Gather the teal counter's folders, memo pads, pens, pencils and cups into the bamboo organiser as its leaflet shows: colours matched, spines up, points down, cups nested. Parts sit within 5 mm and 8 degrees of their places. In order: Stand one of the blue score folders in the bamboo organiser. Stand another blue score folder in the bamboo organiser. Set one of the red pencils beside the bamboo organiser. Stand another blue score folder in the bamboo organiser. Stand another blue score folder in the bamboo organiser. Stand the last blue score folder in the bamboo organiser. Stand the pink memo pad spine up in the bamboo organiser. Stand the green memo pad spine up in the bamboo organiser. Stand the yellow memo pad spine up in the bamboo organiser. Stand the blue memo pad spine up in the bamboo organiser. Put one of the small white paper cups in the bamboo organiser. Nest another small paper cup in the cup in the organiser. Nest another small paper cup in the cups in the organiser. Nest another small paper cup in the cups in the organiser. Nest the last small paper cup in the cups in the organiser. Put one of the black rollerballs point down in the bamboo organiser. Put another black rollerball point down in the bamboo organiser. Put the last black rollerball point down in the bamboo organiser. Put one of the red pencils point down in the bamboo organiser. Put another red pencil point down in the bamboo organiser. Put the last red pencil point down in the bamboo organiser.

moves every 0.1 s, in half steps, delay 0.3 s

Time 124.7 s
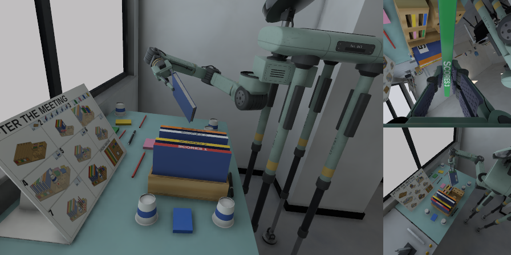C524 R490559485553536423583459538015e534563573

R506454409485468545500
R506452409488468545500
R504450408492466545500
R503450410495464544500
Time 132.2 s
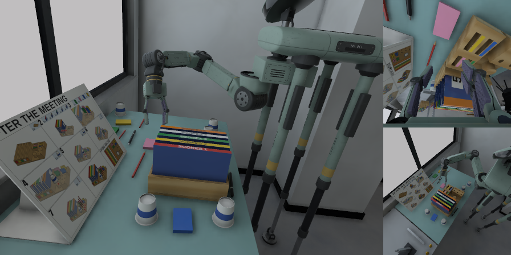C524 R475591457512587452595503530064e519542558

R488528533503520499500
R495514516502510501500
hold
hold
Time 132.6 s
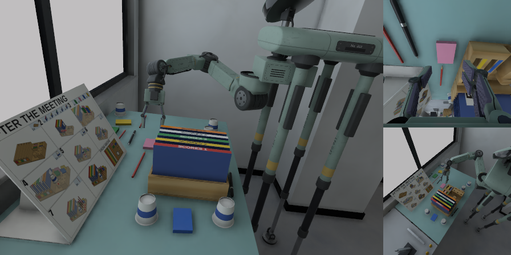C524 R471601470501588453600500503064e529544566

hold
R500516500
R499534502
R498550499
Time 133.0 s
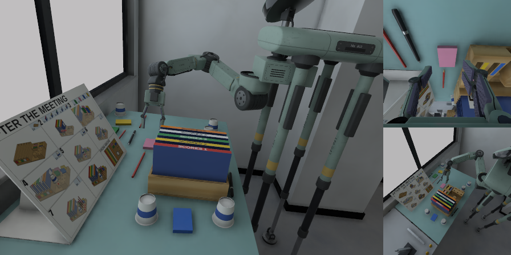C524 R470602471500588453600501500064e531544567

R500554500
R500546500
R500530500
R500516500
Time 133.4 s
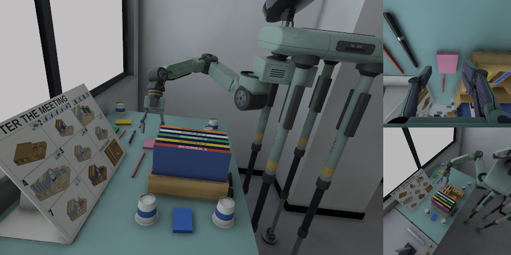C524 R470610471500588453600500500064e530546567

hold
hold
R500500500501500498481
hold
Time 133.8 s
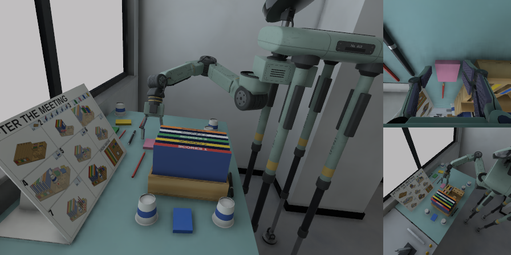C524 R470616471500588453600501500064e529549567

hold
hold
hold
hold
hold
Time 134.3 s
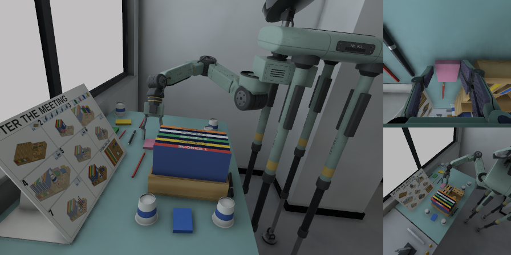C524 R470616471500589454600500500053e529549567

R500500500500500500494
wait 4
R500486500
R500468500
R499444502
R500428500e510476499
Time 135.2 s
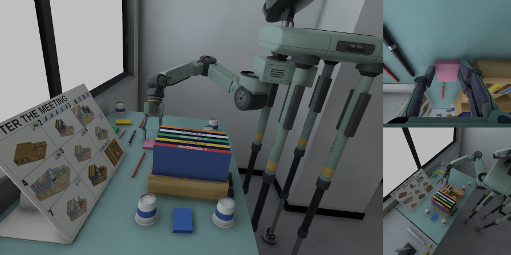C524 R470616471500589454600500500050e529549567

R500424500e510478499
R500430500
R500446500498500499500
R501464498
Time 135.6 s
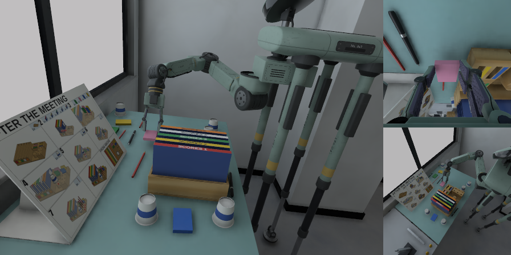C524 R470603471500589454600500500050e530544567

R498482499
R498494499
hold
hold
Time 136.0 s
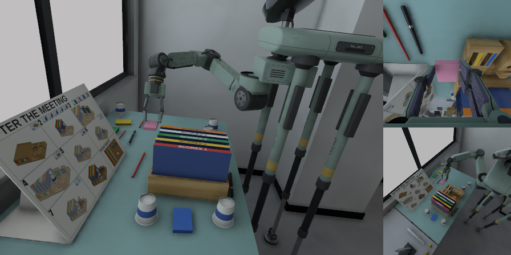C524 R470593471500588453600500500050e532540566

B499500500
B492500500
B480499500
B465498500
B452497499
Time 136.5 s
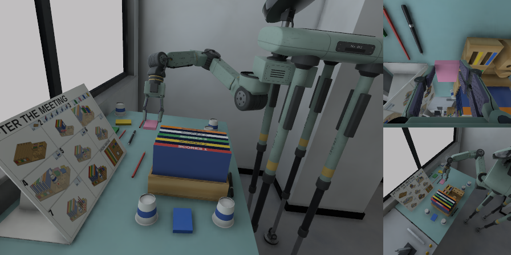C524 R470593471500588453600500500050e532540566

B443497499
B439497499
B439497500
B444497500
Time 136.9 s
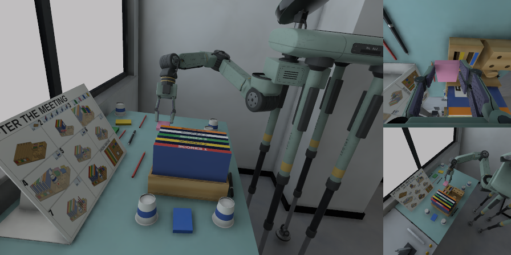C524 R486593471500588453600500500050e544540566

B452498500
B464498499
B478499499
hold
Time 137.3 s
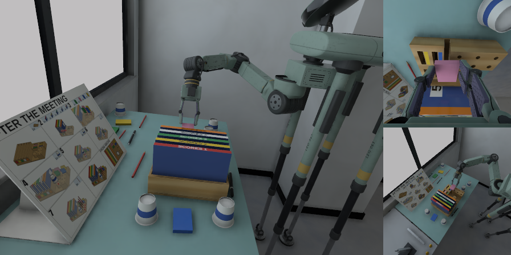C524 R511593471500588453600500500050e570540566

hold
hold
hold
hold
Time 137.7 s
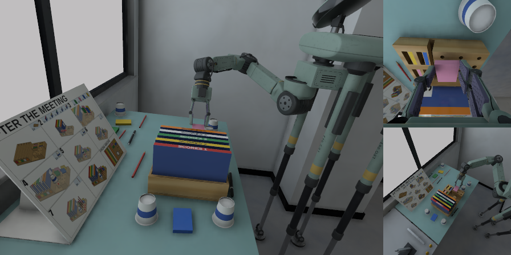C524 R519593471500588453600500500050e581540566

hold
R497498498500492504500
R493494493501484510500
R487492487504472517500
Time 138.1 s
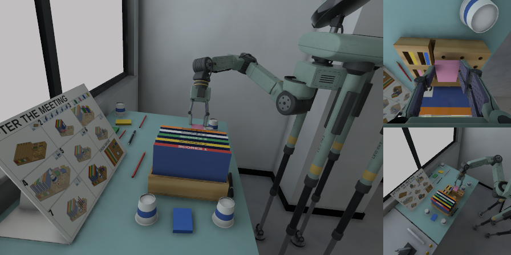C524 R519593471500588453600500500050e580540566

R484492485505464522500
R480490483504460527500
R479488482505456529500
R478488479507456533500
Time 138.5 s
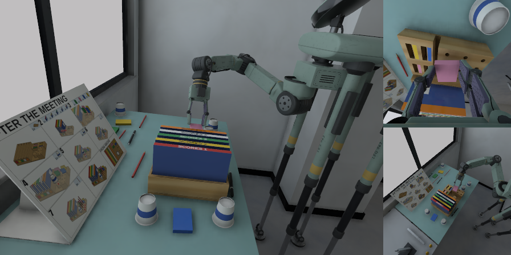C524 R517592469499589455599508515050e578541565

R478488479508456536500
R478486479508458536500
R476486478508462536500
R476486475508462539500
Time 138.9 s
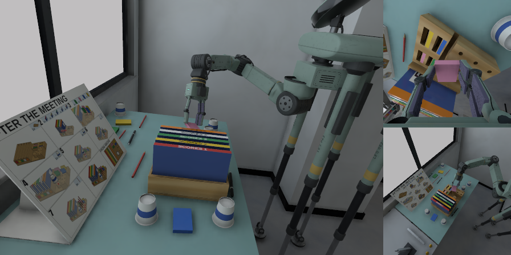C524 R512589465493590457585528546050e573542562

R477488476507464540500
R476490478508464543500
R476494478508466543500
R478496479509468546500e499512502
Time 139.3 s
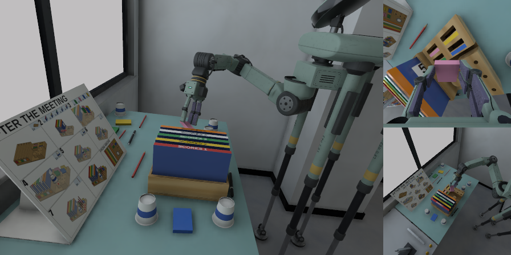C524 R507586460481589459558544569050e570542560

R480500480509470546500
R480504480510472547500
R480508480513476546500
R478512479516482549500
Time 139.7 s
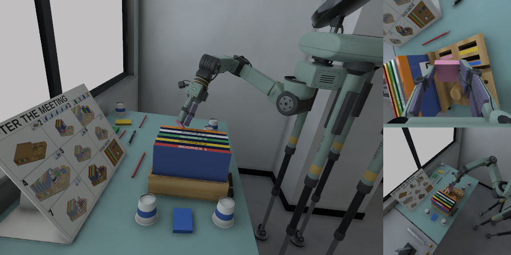C524 R502585456463583458523552582050e570543560

R479514477518486550500
R483516475523496550500
R484518473526506548500
R484516473531516541500
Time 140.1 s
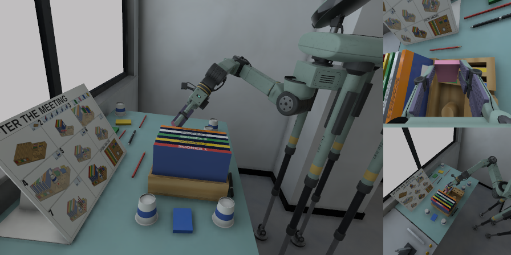C524 R498587451443571459492545589050e570544560

R486514474533524533500
R491510477533530526500
R493508481530530519500
R496504488521524511500
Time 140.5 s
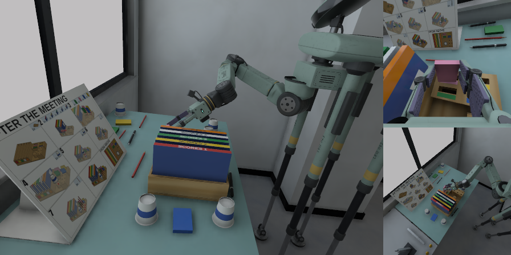C524 R494591446421556475485522596050e561542551

R497502493515518507500
R499500497508510503500
hold
hold
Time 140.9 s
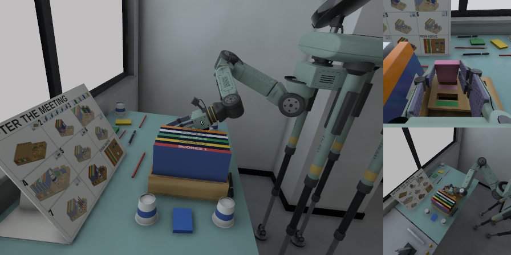C524 R493592442412548500501502600050e548537530

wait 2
R504508500
R508514503499500502500
R506520502
R503522499
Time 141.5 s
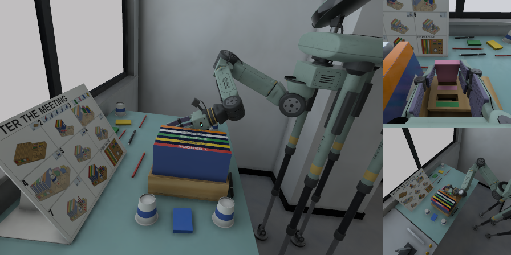C524 R493592442412547503504500600050e547536526

R501530498
R500534500
R500530500
R500524500500500500510
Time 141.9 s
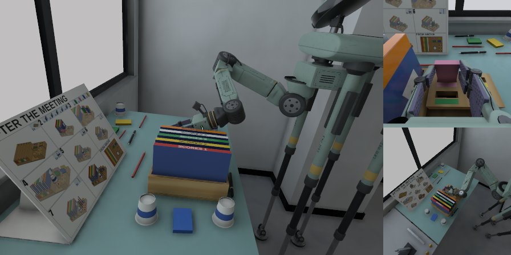C524 R494596442412547503504500600050e546538526

R500514500500500500507
hold
hold
hold
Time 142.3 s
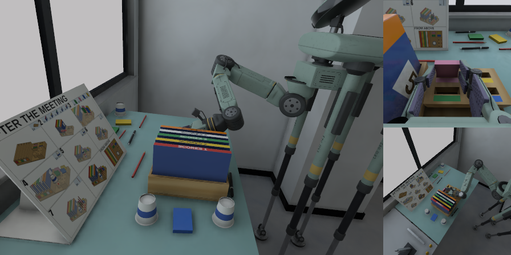C524 R494602442412547503504500600051e544542525

hold
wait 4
R506486499
R513470499e507476500
R516454501e513466501
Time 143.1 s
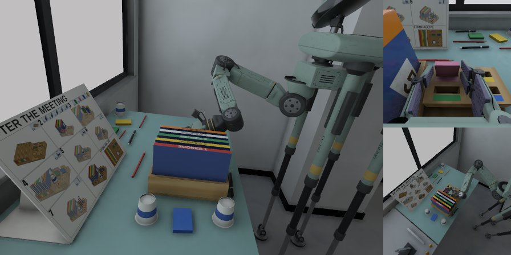C524 R494603442412546503504500600057e544543525

R514440500e515470510
R507424500e511494519
R503410499e513492518
R499414502e515480514
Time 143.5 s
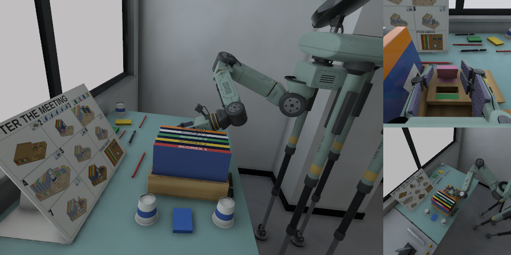C524 R497596442411546503504500600057e545538525

R498424499e509488508
R497444501e500512504
R499462502e498514503
R500482500
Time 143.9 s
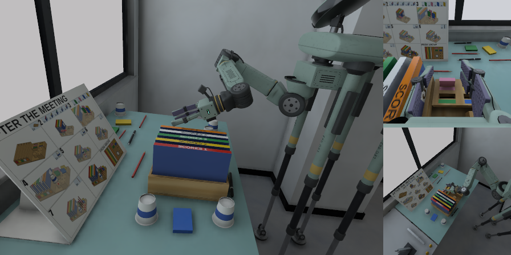C524 R497578442412547503504500600057e548535529

hold
hold
hold
hold
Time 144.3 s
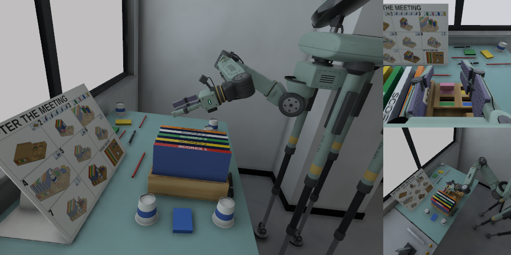C524 R497571442412547503504501600057e549536530

B502500500
B509498500
B522495500
B536492500
B548489500
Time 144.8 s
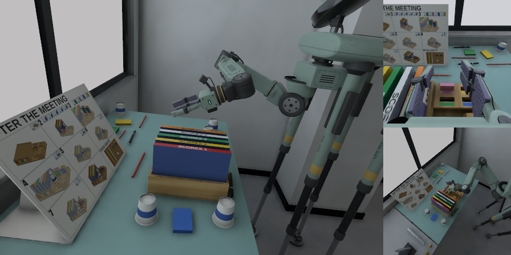C524 R497571442412546503504500600057e548536530

B555487500
B556487500
B553488500
B544491500
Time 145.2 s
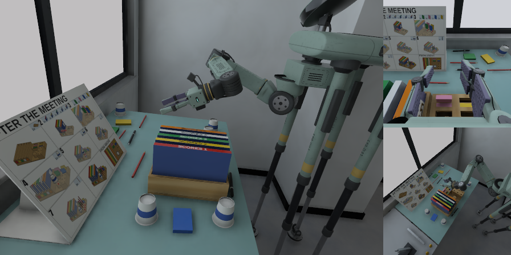C524 R484571446411546503504500600057e535536534

B531494500
B515497500
hold
hold
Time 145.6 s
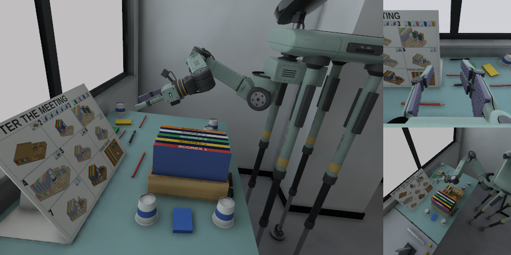C524 R462571452412547503504501600057e513536540

hold
hold
hold
R500500500
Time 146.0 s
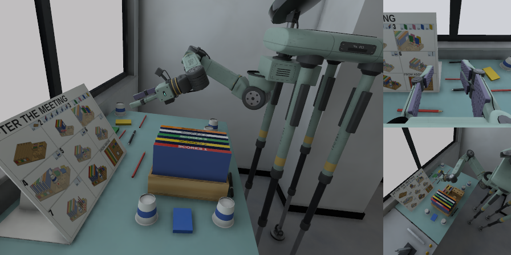C524 R459571453412546503504500600057e510536541

hold
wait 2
R494506506494504494500
R487512513489508488500
R479518522480514480500
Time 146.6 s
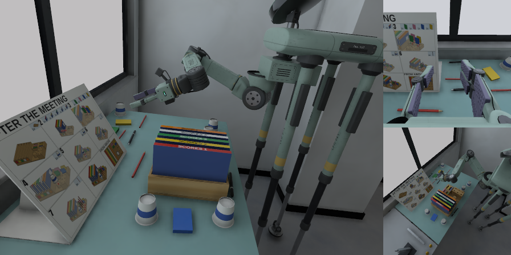C524 R458571453412547503504500600057e510536541

R474524529474518474500
R468530534470524469500
R466534538468526465507
R467532536468528465500
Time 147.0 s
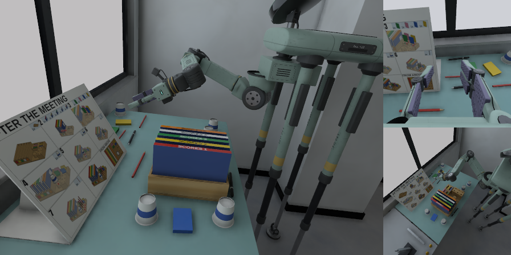C524 R456573455416554504510508599057e509540543

R467532536469528466500
R466532538469530466500
R466532538469530466500
R467532536469532466500
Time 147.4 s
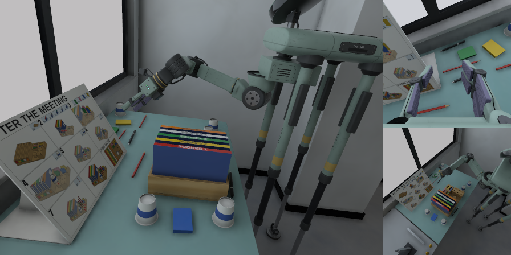C524 R449580463432574503532525592064e509550548

R466530535468532468500
R467530533470532469500
R467530536470532469500
R467530536470532469500
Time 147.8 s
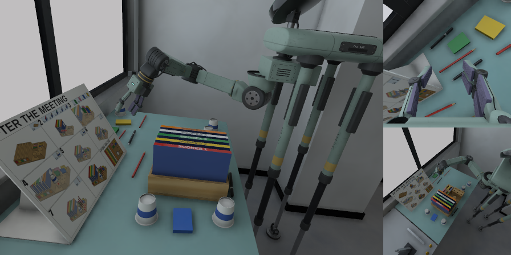C524 R442587471454589498558532574064e509559550

R466530535470534469500
R467530533472534470500
R467532533472534470500
R468530534472534470500
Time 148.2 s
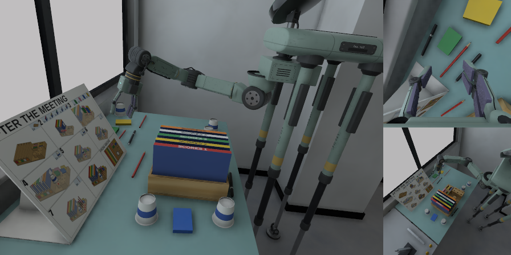C524 R435593478474595486581530551064e508566550

R468528534472534470500
R468526532474532474500
R471522527476530478500
R480516520484522485500
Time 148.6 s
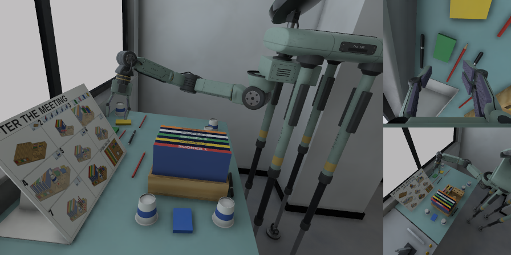C524 R428599485490595470596517523064e507572548

R487512513490514489500
R494506506
R499502502498502499500
hold
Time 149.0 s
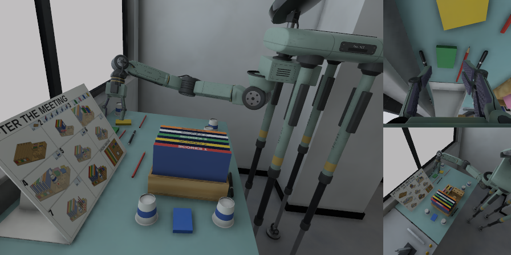C524 R422604491499589455600502501064e506575545

hold
R499514502
R499528502
R501540503
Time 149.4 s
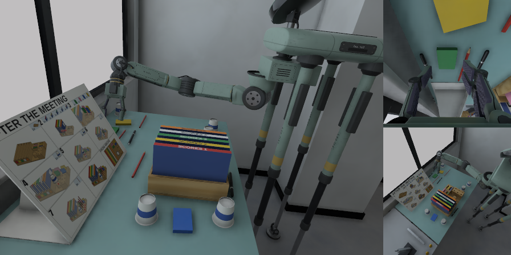C524 R422605492499588453600500498064e506575545

R502542501
R500538500
R498526499
R500514500
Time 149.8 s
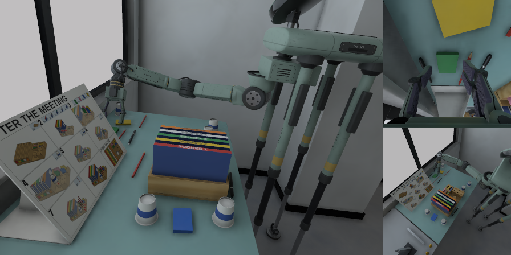C524 R422610492499588453600500498064e506578545

hold
hold
R500500500500502500481
hold
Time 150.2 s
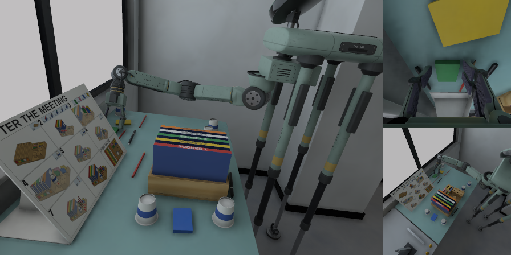C524 R421616492499588453600500498064e507581545

R500500500500500500500
hold
hold
hold
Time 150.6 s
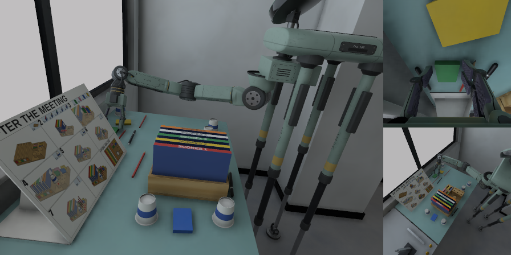C524 R422616492499588453600500497058e507581545

hold
R500500500500500500494
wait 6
R502500501
hold
hold
hold
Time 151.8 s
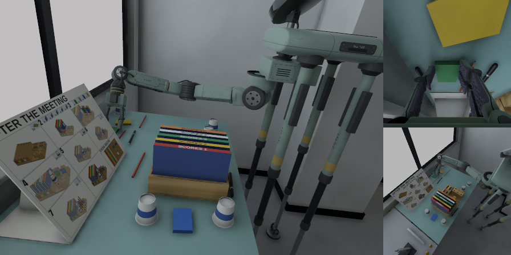C524 R422616492499588453600500498050e507581545

R500486500
R500470500
R500452500
R500446500
R500454500
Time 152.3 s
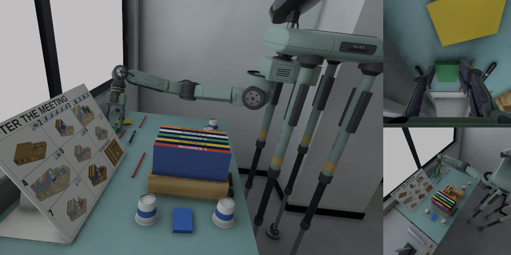C524 R422614492499588453600500498050e507581546

R501468498
R501484498
R500494500
hold
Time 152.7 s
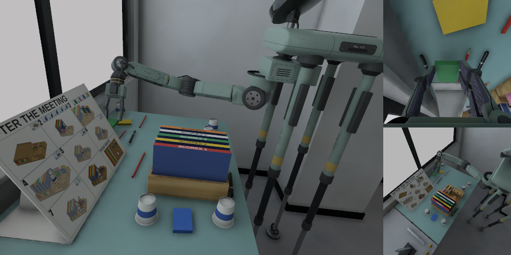C524 R422604492499588453600500498050e506575545

hold
B499500500
B492502500
B478505500
B463508500
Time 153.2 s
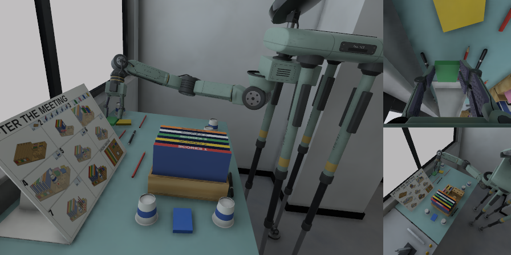C524 R422603492499588453600500498050e506574545

R504494498 B452510500
B445512500
B443513500
B446512500
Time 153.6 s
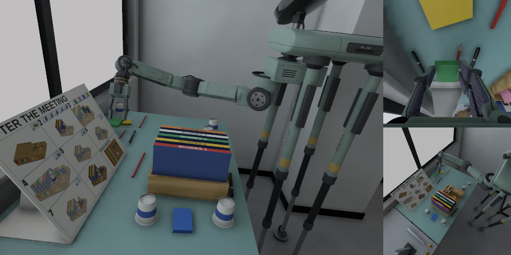C524 R430603490500588453600499498050e514574543

B456510500
B468507500
B484503500
hold
